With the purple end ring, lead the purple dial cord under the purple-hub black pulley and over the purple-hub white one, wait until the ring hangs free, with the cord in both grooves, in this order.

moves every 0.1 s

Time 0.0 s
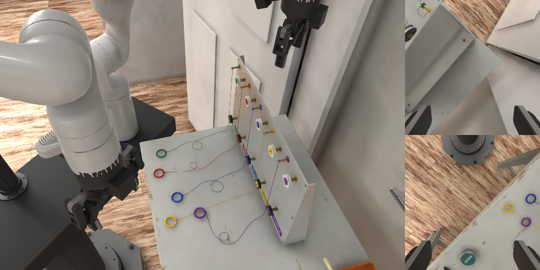C549 R460632321500600500555500583085e387533299 L546616409500600500555500583085e468532401

hold
R501502501
R504504502500499500492
R508509505500498500500
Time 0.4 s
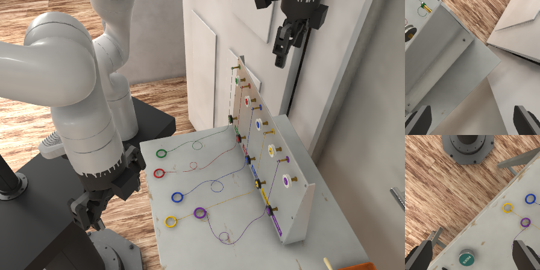C549 R461633322500600500554500584079e388533299 L546616409500600500555500583085e468532401

R512514508500498500484
R516521513500497500500
R521526516500496500487
R525530518500495500500
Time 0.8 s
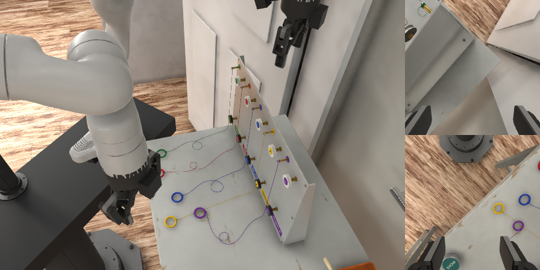C549 R469643328500600500550500587057e397538303 L547616409500600500555500583085e468532401

R527532518500495500486
R528532519500495500500
R528533519500494499491
R526532518500495499500
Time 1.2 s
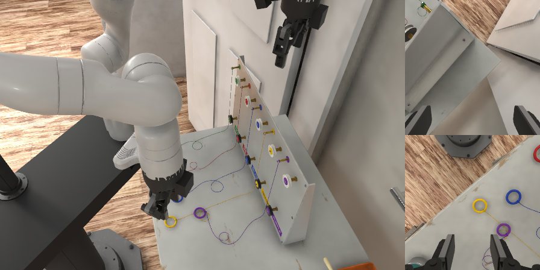C549 R481658336500600500542500591040e411550308 L546616409500600500555500583085e468532401

R523531517500496499500
R521530515500496499500e521526514
R519530514501496499500e519526513
R517527511501497500500
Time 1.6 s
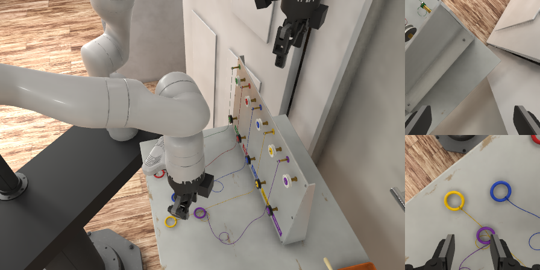C549 R490671343499600500537500593040e422563314 L546616409500600500555500583085e468532401

R514523508500498500500
R510517507500499499500
R506511505500499499500
R503505503
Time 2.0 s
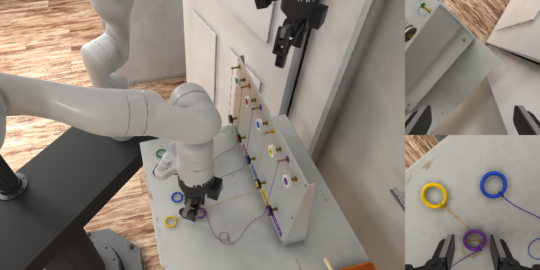C549 R494678345500600500535501594040e427570317 L546616409500600500555500583085e468532401

hold
hold
hold
hold
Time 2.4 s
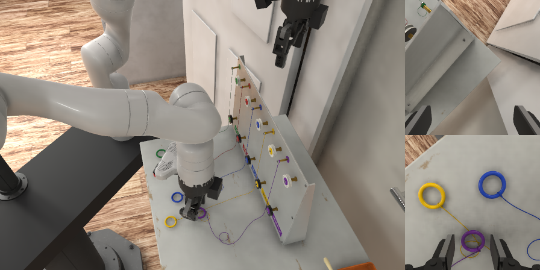C549 R494678346500600500535500594040e427571317 L546616409500600500555500583085e468532401

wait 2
R500502500
R500504501
R500505501
R500505500
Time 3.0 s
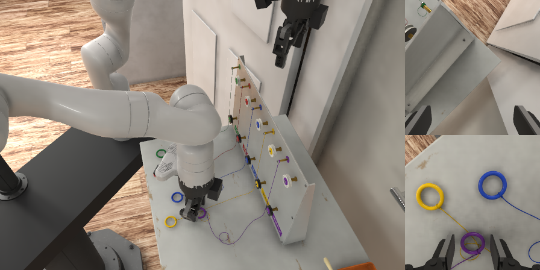C549 R494680346500600500535500594040e427571317 L546616409500600500555500583085e468532401

R500504500
R500505500
R500505500
R500504500
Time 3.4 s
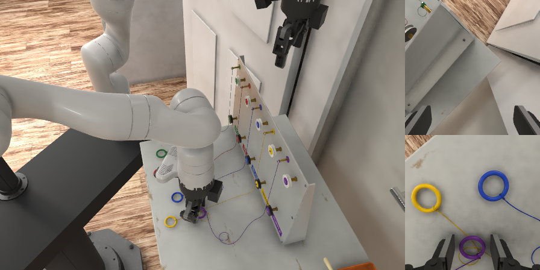C549 R494681346500600500535500594040e427572317 L546616409500600500555500583085e468532401

R500505500
R499507499
R500500500
hold
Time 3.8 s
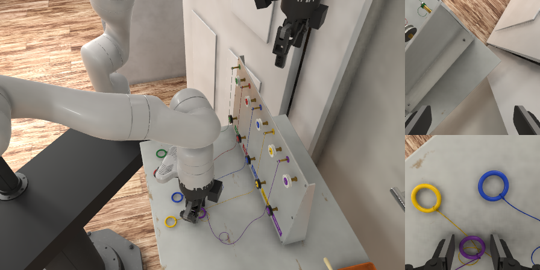C549 R494681346500600500535500594040e428572317 L546616409500600500555500583085e468532401

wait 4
R500502499
R500503499500500500482
hold
hold
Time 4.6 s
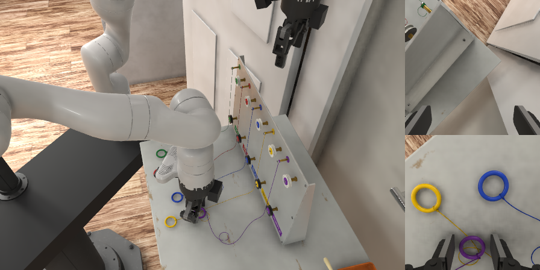C549 R494681346500600500535500594040e427572317 L546616409500600500555500583085e468532401

hold
hold
R499504500
hold
hold
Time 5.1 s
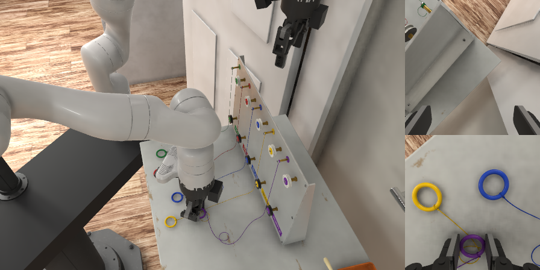C549 R495681346500600500535500594029e427572317 L546616409500600500555500583085e468532401

R501501499500499499500
R503496497500499498490
R509488493501498496500
R514478490502497494500
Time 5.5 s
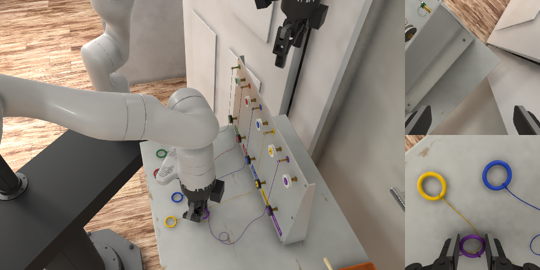C549 R497678344505600501533498595029e426570316 L546616409500600500555500583085e468532401

R517469487502497492500
R518464485502496490500
R518459484502496489500
R516457484502497490500
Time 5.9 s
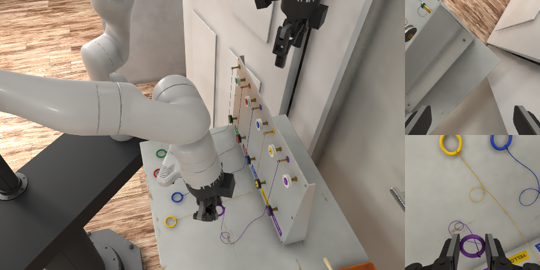C549 R505661337520598505526490596028e420559308 L546616409500600500555500583085e468532401

R514457485502497490500
R515456484502497490500
R515456484502497490500e482481487
R515459485501497491500
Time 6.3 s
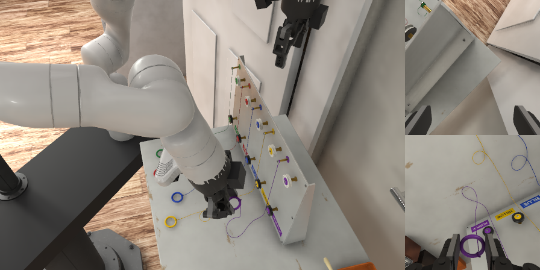C549 R512642330534594509520484597028e412550301 L546616409500600500555500583085e468532401

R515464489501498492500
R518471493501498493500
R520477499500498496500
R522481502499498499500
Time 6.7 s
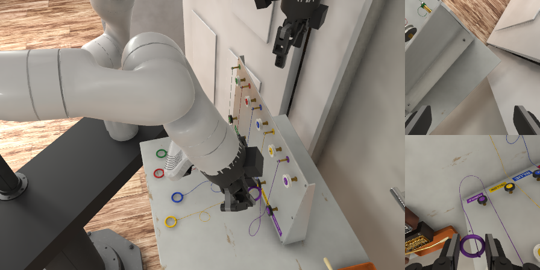C549 R520629328541591510515482597028e411548298 L546616409500600500555500583085e468532401

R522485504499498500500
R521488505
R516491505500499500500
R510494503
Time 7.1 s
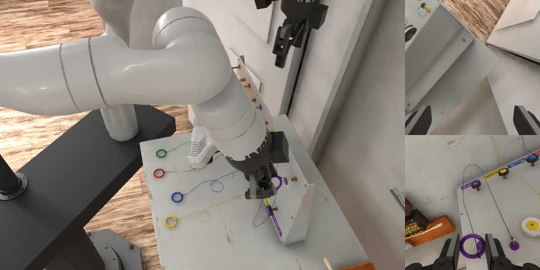C549 R528624330540591511513483598028e419556300 L546616409500600500555500583085e468532401

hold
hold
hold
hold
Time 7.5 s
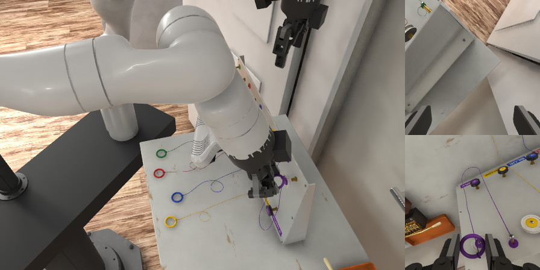C549 R528623330541591511513483598028e420557301 L546616409500600500555500583085e468532401

R500499500
hold
hold
hold
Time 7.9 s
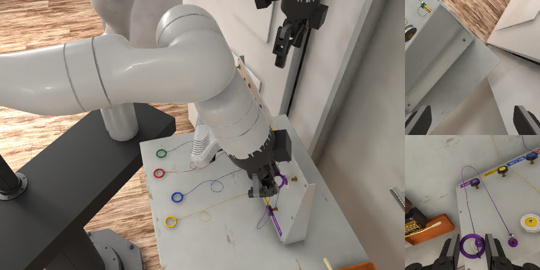C549 R528623330541591511513483598028e420557301 L546616409500600500555500583085e468532401

hold
hold
hold
hold
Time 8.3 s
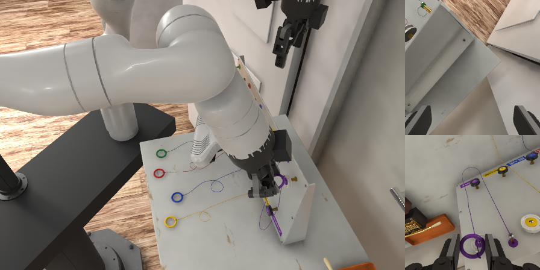C549 R528623330541591511513483598028e420557301 L546616409500600500555500583085e468532401

hold
hold
hold
hold
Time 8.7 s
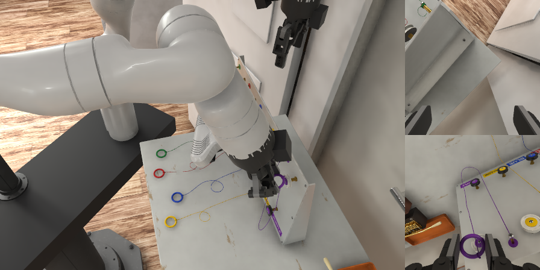C549 R528623330541591511513483598028e420557301 L546616409500600500555500583085e468532401

hold
hold
hold
R501500496
R503499492500500499500
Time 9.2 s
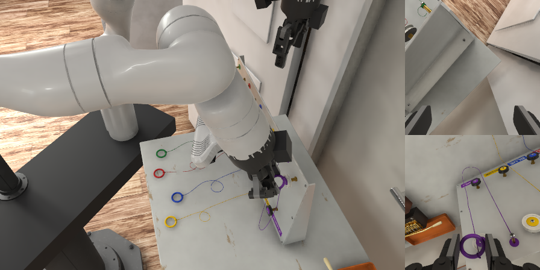C549 R529623329541591511513483598028e420557300 L546616409500600500555500583085e468532401

R505498485
R505498482500500499500
R506498480500500499500
R506498481501499498500
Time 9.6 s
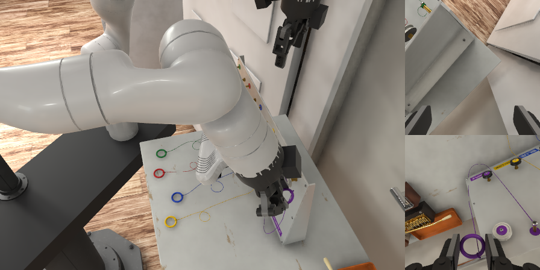C549 R531622321543590511513482598028e421557296 L546616409500600500555500583085e468532401

R506496480
R505494481500500498500
R504488485500500497500
R501481489501500496500
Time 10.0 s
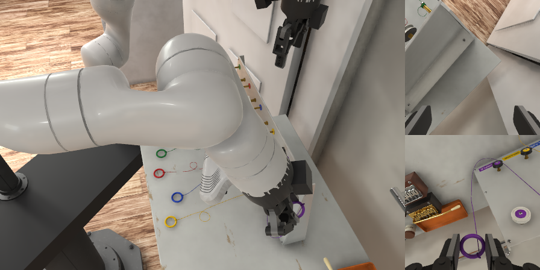C549 R533619313546588512511481598028e420556291 L547616409500600500555500583085e468532401

R498472496502500495500
R496467503502500494500
R495465506501500493500
R494465508501500493500
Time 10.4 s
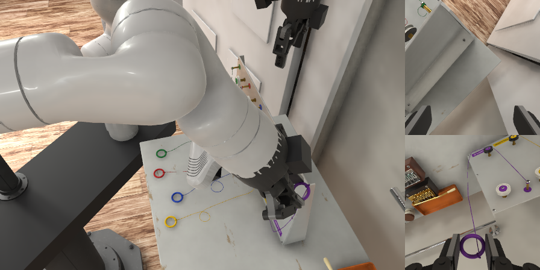C549 R532604314554583514509478597028e412549289 L546616409500600500555500583085e468532401

R493470516502500495500
R492476524501500496500
R492486531
R493491534
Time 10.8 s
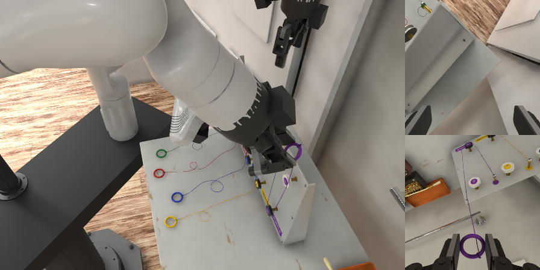C549 R528595324558580515508476597028e406544293 L546616409500600500555500583085e468532401

R494496532
R494498526
R497499518
R498498511
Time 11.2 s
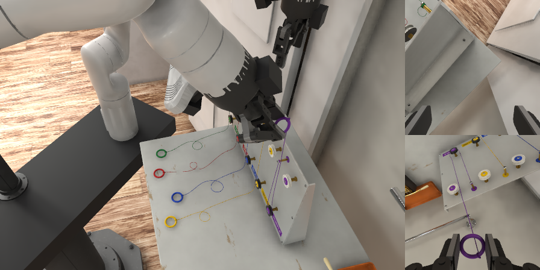C549 R526593336558580515508476597028e406544299 L546616409500600500555500583085e468532401

R499500505
hold
hold
R500500500
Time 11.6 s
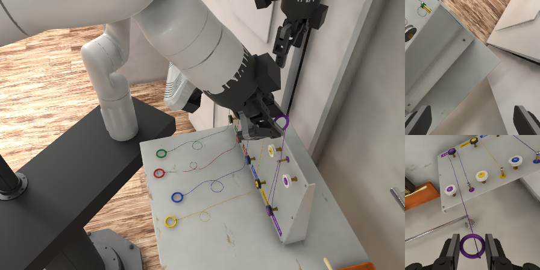C549 R526594337558580515508476597028e406544300 L546616409500600500555500583085e468532401

hold
hold
hold
R503499502
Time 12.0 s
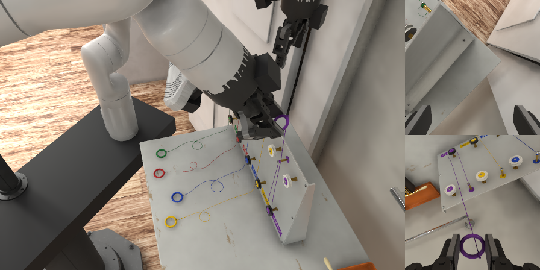C549 R526593337558580515508476597028e406544300 L546616409500600500555500583085e468532401

R506498503
R509497502
R510497498
R508498491
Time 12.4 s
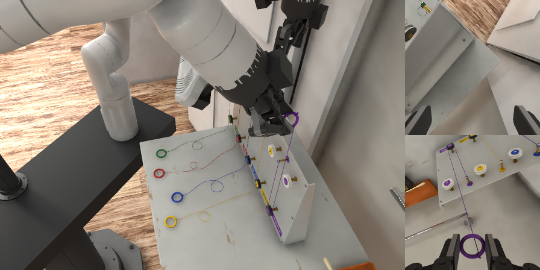C549 R529592337558580515508476597028e411548301 L547616409500600500555500583085e468532401

R506499485
R505500482
R505501482501500500500
R505503479
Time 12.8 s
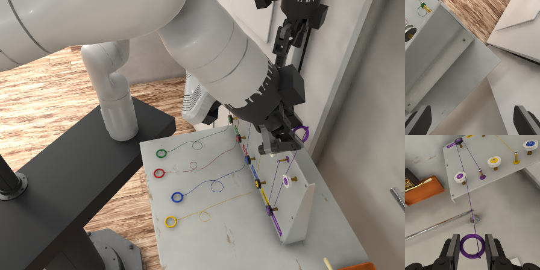C549 R532593329558580515508476597028e412549298 L546616409500600500555500583085e468532401

R506505473e501499489
R507509470
R507513468
R505519466
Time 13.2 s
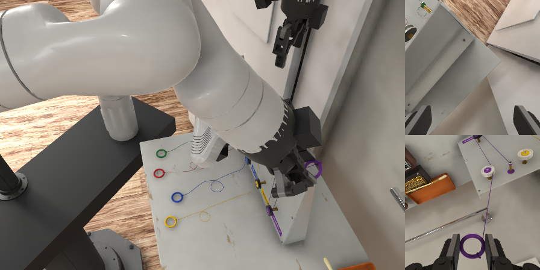C549 R535597317558580515508476597028e413549291 L546616409500600500555500583085e468532401

R504524465
R503529468
R501534472
R500539477
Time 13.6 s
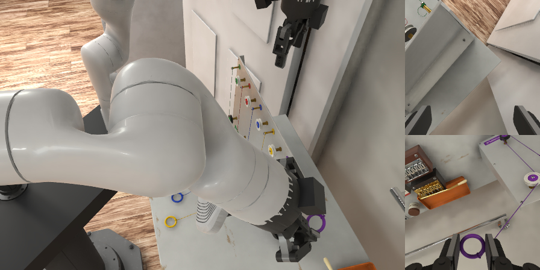C549 R536612302558580515508476597028e412548283 L546616409500600500555500583085e468532401

R499541482
R499544490e503505482
R499545495e506508478
R499544502e507509484
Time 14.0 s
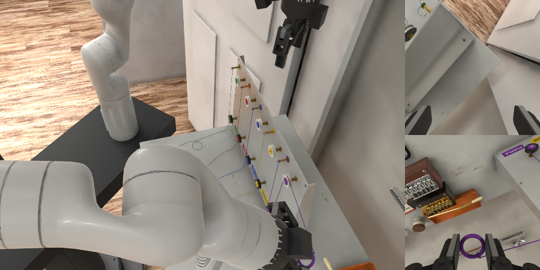C549 R536629298558580515508475597028e413550275 L547616409500600500555500583085e468532401

R498542509e508508496
R497541516e509507506
R496540521
R495536527
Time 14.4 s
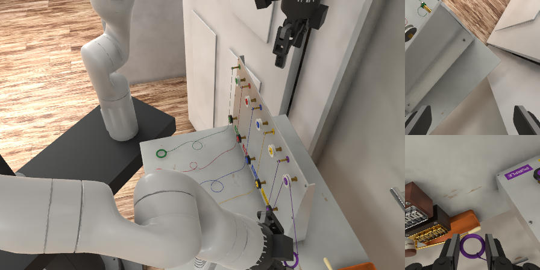C549 R534650306558580516508475597028e417554275 L546616409500600500555500583085e468532401

R494529532
R493523535
R493518536
R494510532
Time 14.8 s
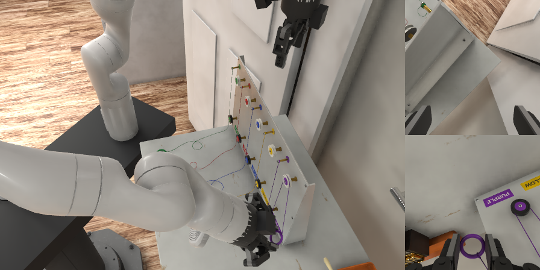C549 R532659321558580516508475597028e420556286 L546616409500600500555500583085e468532401

R495505526
R496502518
R498500511
R499500505
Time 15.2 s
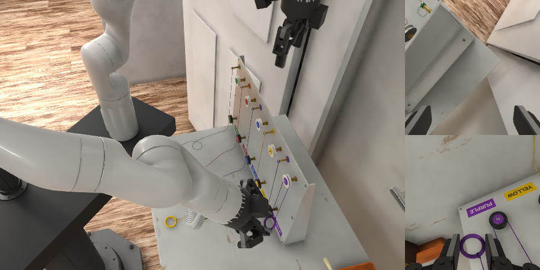C549 R530660328558580515508476597028e420556294 L546616409500600500555500583085e468532401

R500500502
hold
hold
hold
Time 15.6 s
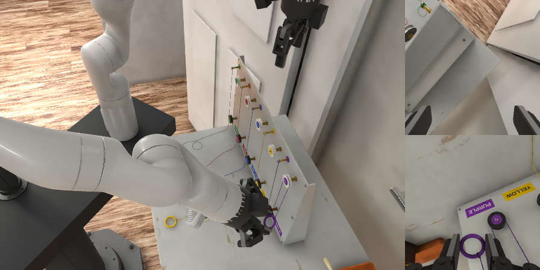C549 R530660328558580515508475597028e420556294 L546616409500600500555500583085e468532401

hold
R500500500500500500513
hold
hold
